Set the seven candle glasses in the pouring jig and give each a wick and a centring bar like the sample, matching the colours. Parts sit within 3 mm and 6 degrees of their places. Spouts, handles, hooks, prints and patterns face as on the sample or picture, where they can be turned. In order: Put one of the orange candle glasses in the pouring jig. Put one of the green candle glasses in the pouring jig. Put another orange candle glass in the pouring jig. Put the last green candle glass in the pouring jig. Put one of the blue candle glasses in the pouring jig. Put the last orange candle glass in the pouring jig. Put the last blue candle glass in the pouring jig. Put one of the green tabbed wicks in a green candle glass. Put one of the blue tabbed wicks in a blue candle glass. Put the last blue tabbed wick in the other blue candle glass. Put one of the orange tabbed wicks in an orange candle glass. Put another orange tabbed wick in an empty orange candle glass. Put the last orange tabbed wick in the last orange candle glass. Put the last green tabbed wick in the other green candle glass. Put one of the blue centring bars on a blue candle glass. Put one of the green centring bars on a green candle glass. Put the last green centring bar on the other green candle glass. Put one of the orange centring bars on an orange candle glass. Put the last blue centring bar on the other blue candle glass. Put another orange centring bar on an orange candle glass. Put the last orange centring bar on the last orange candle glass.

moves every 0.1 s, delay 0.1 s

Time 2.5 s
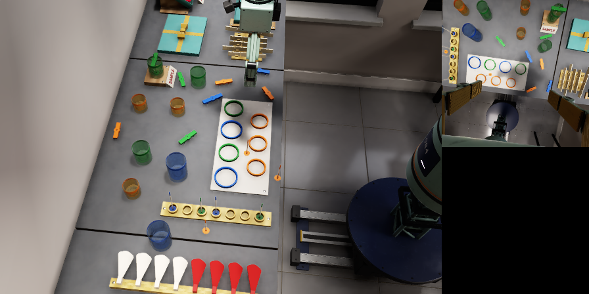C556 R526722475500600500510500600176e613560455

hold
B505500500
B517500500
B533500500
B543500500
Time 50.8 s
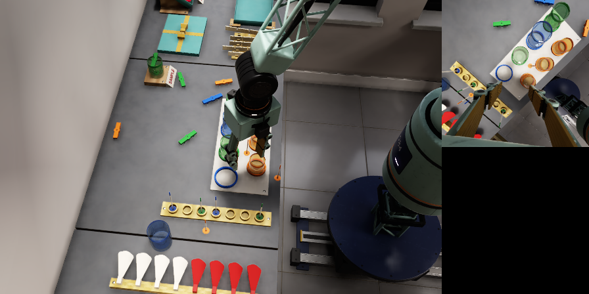C556 R521754412500600500587500549080e580567422

R459490464500508501500
R458492464499508501500
R458494464499509501500
R458496463499509501500
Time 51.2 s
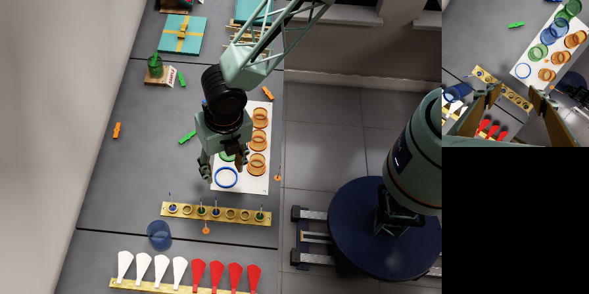C556 R504749397501600501593499538080e576572414

R459498463499508502500
R458501464499508502500
R458503464498509502500
R458506464498509502500
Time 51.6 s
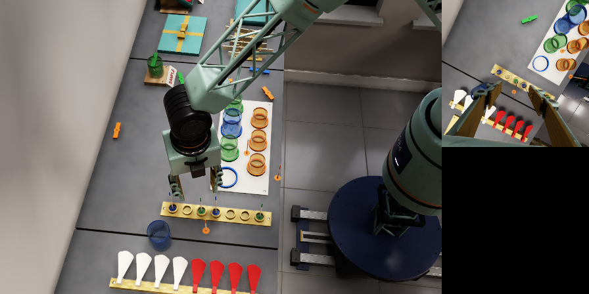C556 R484748379502600501597498524080e566584403

R459509465499508502500
R460513466499508502500
R463515468499507502500
R471516475499506503500
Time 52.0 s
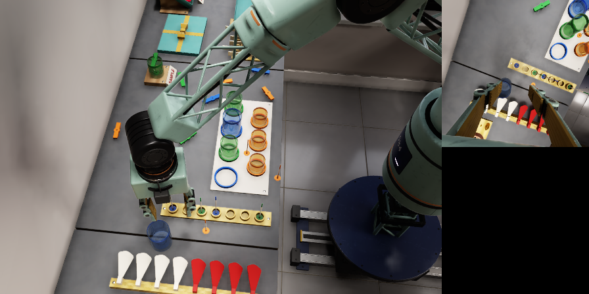C556 R469752367502600501599498513080e558594397

R480516483499504503500
R490512491
R495507496498501502500
hold
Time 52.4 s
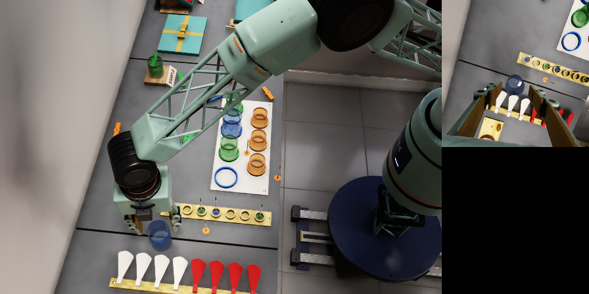C556 R462757360501600501600499508080e552604392

R500501501
hold
hold
R500504500
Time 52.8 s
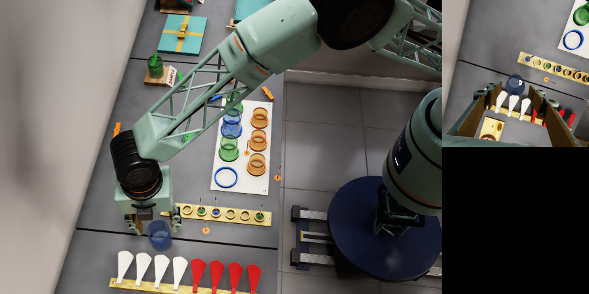C556 R462758360500600500600500508080e552604392

R500508500
R500515500
R500519500
R500519500
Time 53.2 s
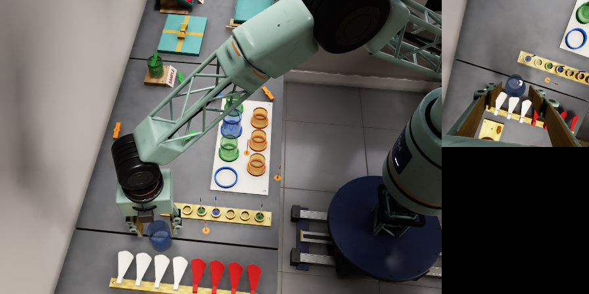C556 R462762360500600500600500508080e551605392

R500516500500500501477
R500510500
R500505500
hold
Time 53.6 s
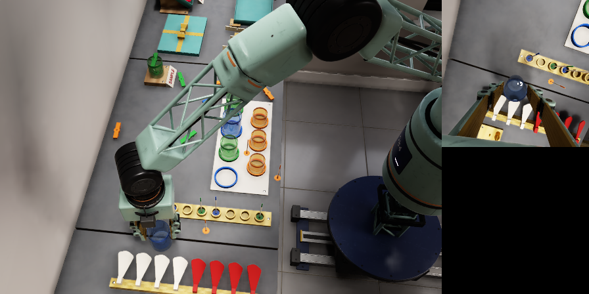C556 R462768360500600500600500508061e549609391

R500500500
hold
hold
R500493500
R501484501500499500500
